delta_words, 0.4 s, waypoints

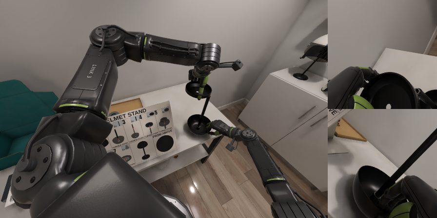R 275 623 397, -23 93 29, -57 -36 74, 0, tips 14 38 124, 23 51 124, 6 52 126, -10 43 56, -22 41 51. L 167 349 462, 1 100 0, -14 0 -99, 96, tips 15 20 118, 21 -114 120, 4 -112 122, -13 -108 121, -28 -104 102. Base. Head 37 46. Camera 673, 0 73 69, 100 0 0

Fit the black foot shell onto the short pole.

R right 0 tipaway 0 open 1t501510497i498492496m500496498r500500500l500500500 L right 54 down 1 near 7 tipaway 1 tipright 1t497494502i500509503m500505501r501503501 B500500500
